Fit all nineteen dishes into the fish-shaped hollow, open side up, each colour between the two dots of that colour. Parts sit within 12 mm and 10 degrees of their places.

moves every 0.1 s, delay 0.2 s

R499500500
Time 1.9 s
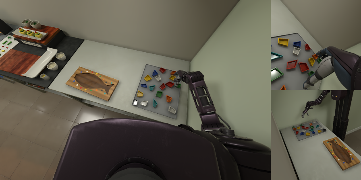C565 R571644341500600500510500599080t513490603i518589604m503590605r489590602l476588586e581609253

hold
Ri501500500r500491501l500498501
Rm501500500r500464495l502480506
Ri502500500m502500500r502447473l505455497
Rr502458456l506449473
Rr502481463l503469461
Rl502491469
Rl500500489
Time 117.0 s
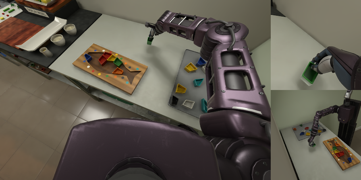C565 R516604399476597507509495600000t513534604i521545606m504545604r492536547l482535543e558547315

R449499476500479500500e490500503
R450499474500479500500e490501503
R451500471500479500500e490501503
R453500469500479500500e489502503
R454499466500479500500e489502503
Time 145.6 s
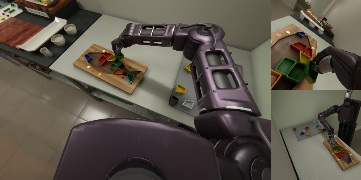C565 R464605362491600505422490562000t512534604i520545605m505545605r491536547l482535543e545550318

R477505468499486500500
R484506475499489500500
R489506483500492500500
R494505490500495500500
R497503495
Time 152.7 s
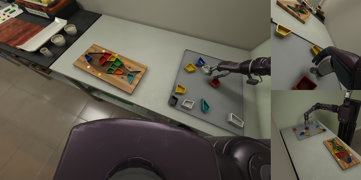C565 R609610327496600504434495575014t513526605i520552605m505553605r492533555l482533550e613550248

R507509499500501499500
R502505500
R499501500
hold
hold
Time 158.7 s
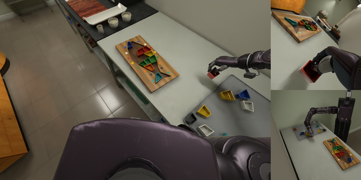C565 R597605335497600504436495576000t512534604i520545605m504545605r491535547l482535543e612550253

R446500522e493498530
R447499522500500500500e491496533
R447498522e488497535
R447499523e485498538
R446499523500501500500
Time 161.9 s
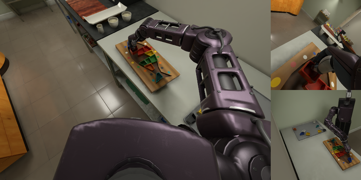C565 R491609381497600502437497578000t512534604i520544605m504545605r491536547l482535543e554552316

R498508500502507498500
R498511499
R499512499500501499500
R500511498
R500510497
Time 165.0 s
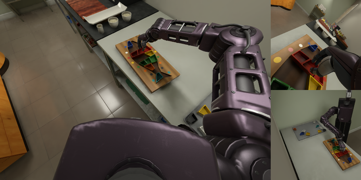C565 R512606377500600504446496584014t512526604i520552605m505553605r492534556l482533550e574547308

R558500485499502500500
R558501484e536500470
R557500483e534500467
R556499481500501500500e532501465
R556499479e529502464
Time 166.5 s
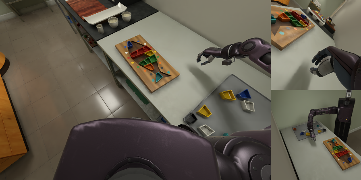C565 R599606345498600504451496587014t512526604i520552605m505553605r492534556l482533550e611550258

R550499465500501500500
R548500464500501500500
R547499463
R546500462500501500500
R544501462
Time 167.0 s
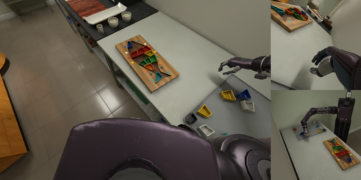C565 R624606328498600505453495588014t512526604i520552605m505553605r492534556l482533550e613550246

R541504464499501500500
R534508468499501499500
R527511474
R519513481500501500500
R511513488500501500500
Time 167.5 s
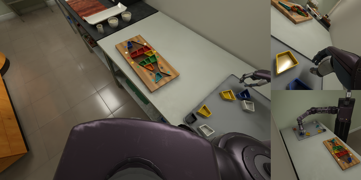C565 R645608310498600505455495589014t512526604i520552605m505553605r492534556l482533550e613551244

R504510494
R501504498
hold
hold
hold
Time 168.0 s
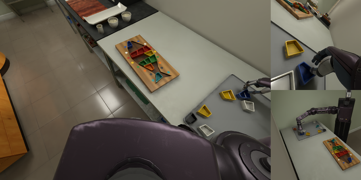C565 R650613306498600505455494589014t512526604i520552605m505553605r492534556l482533550e613552246

hold
R497500501
hold
hold
hold
R497505500
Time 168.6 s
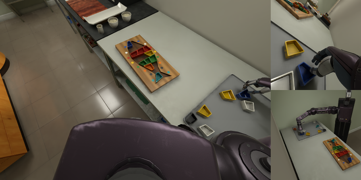C565 R649613306498600505455495589014t512526604i520552605m505553605r492534556l482533550e613552246

R497511500
R497514500
R498513500t500505500i500496501m500495500
R498510500
R499505499t500505500i499495500m500494500
Rt500505500i499493500m500494500
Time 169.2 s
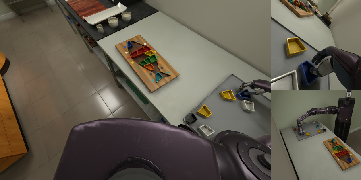C565 R649618306498600505455495589009t512528605i521551606m505550606r492534556l482533550e613554247

R499500500t500505500i500494500m500494500
Ri500495499m500498499
R498498500t501506498i499496498m500497498r500500499
R498494500t502512495i498495497m499495497r500500498l500501498
R499487500t502516493i498493497m499493496r500500497l501500498
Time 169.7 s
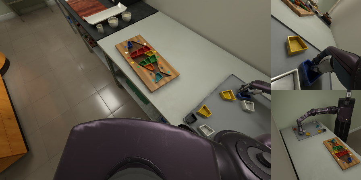C565 R649619306498600505455495589000t512532605i520544606m506545606r492534556l482533550e613555248

R499476500l501501498
R498468499i498492497m500492496r500500498l501500498
R498469500r500500498
R498476500m499492496r500500498l500500498
R499487500
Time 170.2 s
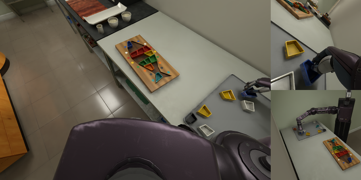C565 R649609306498600505455495589000t512533604i520544606m506544605r492534552l483533547e613551243

Rr500500498l500500498
hold
Rr500500498l500501498
hold
B502503498
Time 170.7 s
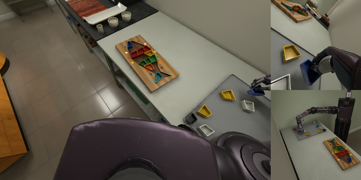C565 R649605306498600505455495589000t512533604i520544606m505544605r492533550l482533544e613550243

Rr500501499l500501499 B509510491
B518521481
B527531471
B534539465
Rr500501499 B539543461
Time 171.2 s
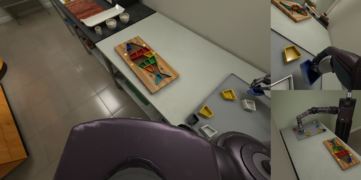C565 R648605307498600505455494589000t512533604i520544606m505544605r492534548l482535543e612550243

B541546459
B539544459
B535540463
B529533470
B522525478
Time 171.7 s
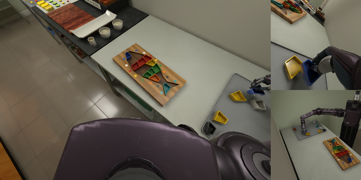C565 R649605306498600505455495589000t512533604i520544606m505544605r492535547l482535542e614550242

B512514487
hold
R500499497500501500500
hold
hold
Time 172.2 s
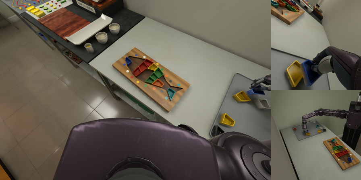C565 R649605306498600505456495590000t512533604i520544606m505544605r492535547l482535542e613550243

hold
hold
hold
hold
R494497508500501500500
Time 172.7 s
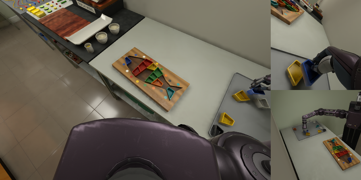C565 R649605306498600505456495590000t512533604i520544606m505544605r492535547l482535542e613550242

R489496517500502500500
R483495527500503500500
R478497534500504500500
R472497540500505499500
R467498544500506499500
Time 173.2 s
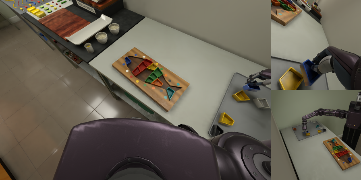C565 R643604316498600505460495591000t512533604i520544606m505544605r492535547l482535542e613550244

R464498545500506500500
R461499545500506500500
R460499542500506500500
R458499541501507500500
R456499539501507500500
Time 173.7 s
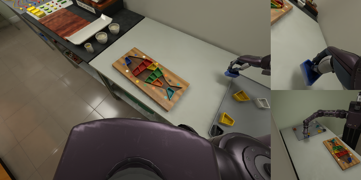C565 R626603338499600504469496595000t512533604i520544606m505544605r492535547l482535542e612551253

R454499536500506500500e494499524
R453499534500506500500e493497526
R451499533500506500500e491498529
R450500530500506500500e490499528
R449499527500507500500
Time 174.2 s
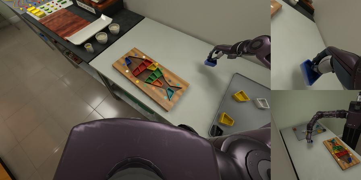C565 R603604356500600504480496598000t512533604i520544606m505544605r492535547l482535542e609552266

R448499525500507500500
R446499523500506500500
R444499521501506501500
R445499519501507501500
R443499516500507500500e478498531
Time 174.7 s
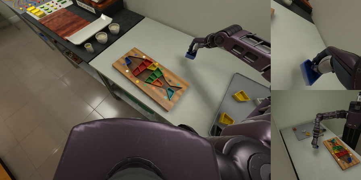C565 R577603369500600504490496599000t512533604i520544606m505544605r492535547l482535542e602551282

R443499514500506500500
R442499511500506500500
R443500509500506500500
R442499506500506500500
R441499504500506500500t501515494i499493497r499501500e465501528
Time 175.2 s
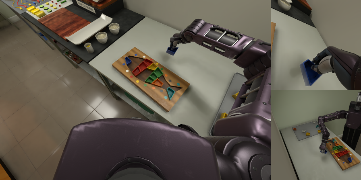C565 R548603376500600504501496600000t512533604i520544606m505544605r492535547l482535542e589552297

R441499501500506500500e462499527
R441499499500506500500e460500525
R441500496500506500500e458500523
R442501494500506500500e456490521
R446502492500506500500e456481518
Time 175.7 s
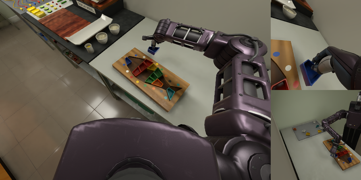C565 R519604377501600504512496599000t512533604i521544605m505544605r491536547l482535542e569552310

R451503491500505500500
R458505491500504500500
R466507492500504500500e468495507
R477508493500503500500e478495504
R486508495500502500500e486499502
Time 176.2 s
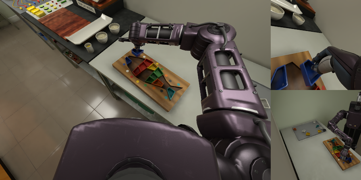C565 R496606373501600503521496598000t512533604i521544605m505544605r491536547l482535542e550548317

R494506497
hold
hold
hold
hold
hold
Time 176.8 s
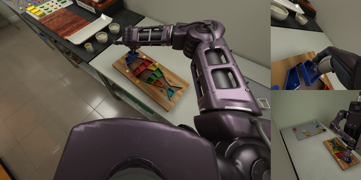C565 R493608372501600503523497597000t512533604i521544605m505544605r491536547l482535542e546548317

R500499498
hold
R500499498
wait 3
R499501499500502498500
R499504500500503496500e489497502
R498508500e489497502
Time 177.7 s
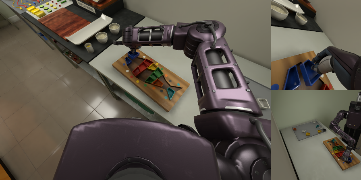C565 R493608372501600503523497597000t512533604i521544605m505544605r491536547l482535542e546548318

R498510500e493499501
R500512499t502516494e496502501
R500511499e497506500
R498509500e495507501
R496508500
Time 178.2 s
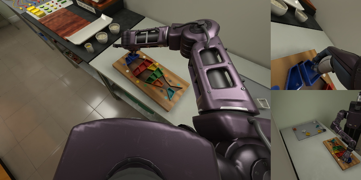C565 R493613372505600503525496597000t512533604i521544605m505544605r491536547l482535542e542548318

R496506501
R497504501
hold
R498501500
hold
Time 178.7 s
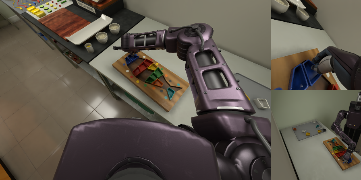C565 R492616373505600503525496597000t512533604i521543605m505544605r491536547l482535542e540550318

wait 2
Rt501508497i499497499m500496498
Rt500501500i500499500m500499500
Rt500498500i500502500m500502500
Rt500497500i500505500m500505500
Rt500494499i501510500m500509500r500500501l500500501
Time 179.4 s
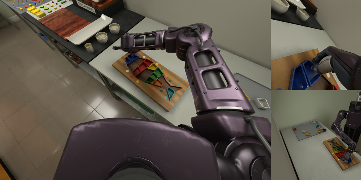C565 R492616374505600503525496597000t512531605i521543605m505544606r491536547l482535542e540550318

Rt501494499i501511500m500507500r501497503l500498504
Rt501497500i500510501m500506500r500498505l500499503
Ri499507500r500499503l501499505
R500496499i499505500r500500502l501499503
R500488499i499503501m500499500r500500502l501499503
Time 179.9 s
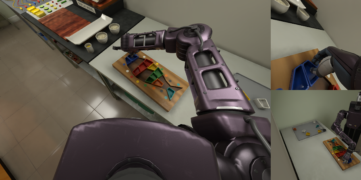C565 R492617373505600503525496597015t513525604i521553605m505553605r492534551l481534546e540550318

R503482499500501500500i500499501
R509481499500502499500i500496501r500500502
R519483498500503499500i500496500r500500502l500500501
R531486498500504499500e521479497
R543490497500505499500e530478494
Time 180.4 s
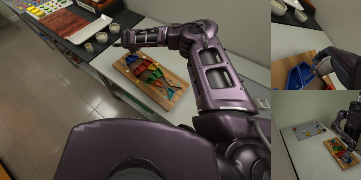C565 R494610373505600503527496596016t513526605i520555606m505553605r492533554l482533549e544546318

R551493495500506499500r500500501e532477492
R556496493499507499500e536480489
R557498491499508499500e537485487
R557499490499508499500e538491485
R557499489499508498500
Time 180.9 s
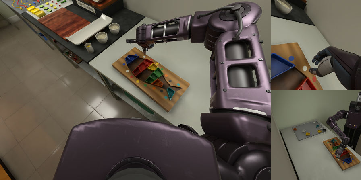C565 R515607372507600502535495594015t513525605i520553605m505553605r492533555l482533550e557537314

R556499488499508498500
R555500487499509498500
R555500486500509498500e534498478
R555499484500509498500e533498476
R554499483499510499500e532500474
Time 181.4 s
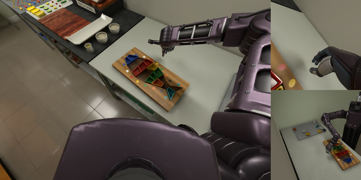C565 R544606366509600500548496588015t513526605i520553605m505553605r492533556l482533550e576534306

R554499482499510498500
R554499481499510498500
R553499479499510498500
R553499477498511498500
R552499477498512498500e520501473
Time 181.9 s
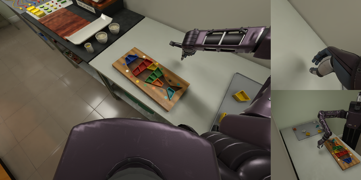C565 R573606358511599497562495579015t513526605i520553605m505553605r492533556l482533550e592534292

R551500476499512498500e518501473
R551500475499512498500
R551499473498512498500
R551499472498513499500
R550499471498513499500
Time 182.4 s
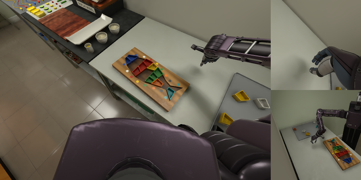C565 R603607345512599492578495563015t513526605i520553605m505553605r492533556l482533550e605537274

R549499470498513498500
R548499469498514498500
R547500468498514498500
R547500466498514498500
R546499465498514499500
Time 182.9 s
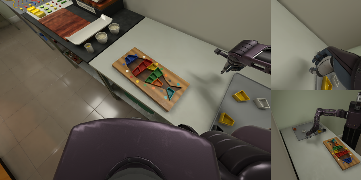C565 R628606330511598486590496543015t513526605i520553605m505553605r492533556l482533550e611541260

R545499465498515499500
R544499464497516499500
R544500462497516498500
R543500461497516499500
R540502462498515499500
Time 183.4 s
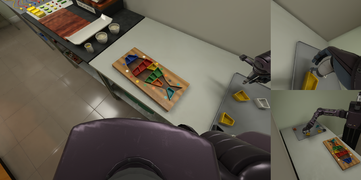C565 R652606311508597479598496518015t513526605i520553605m505553605r492533556l482533550e613545251

R537504463498515499500
R531507468497513499500
R524510474497511499500
R517512482498509499500
R510512488499507499500
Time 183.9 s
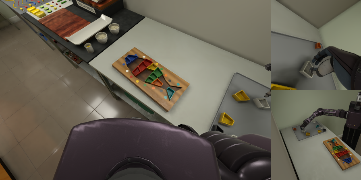C565 R671609293503596473600496493015t513526605i520553605m505553605r492533556l482533550e613547250

R504508495500504500500
R500504498
hold
hold
hold
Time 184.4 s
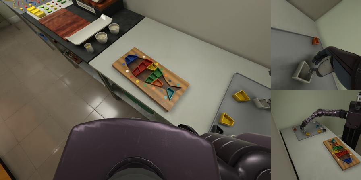C565 R675614289500596472599495485015t513526605i520553605m505553605r492533556l482533550e612548253

hold
hold
R498499500
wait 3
R498506500
R498512500
R499514499
R499512500t500505500i500495500m500495500
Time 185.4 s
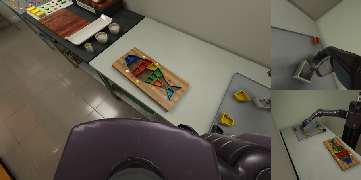C565 R674616289500596472599495485015t513526605i520553605m505553605r492533556l482533550e612549254

R498509500
R498505500t500505500i500494500m500495500
Rt500505500i500494500m500495500
Rt500505500i500494500m500495500
Rt499505500i500495500m500495500
